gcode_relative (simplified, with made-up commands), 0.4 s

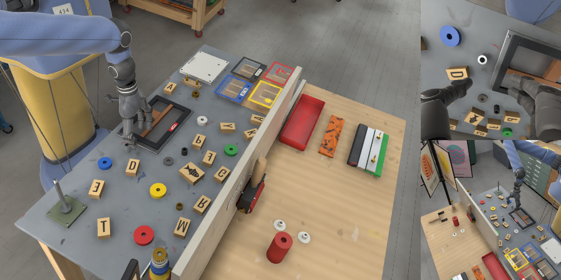R 599 -168 78, 17 3 -99, -35 94 -3, 75, tips 0 -50 176, 15 48 178, -15 48 178. Base. Camera 1171 -743 938, -32 60 -73, 82 56 11

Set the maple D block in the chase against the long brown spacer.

G91 G1 X32.5 Y-65.6 Z-11.6 A-1.6 B7.2 C6.0 S76.0
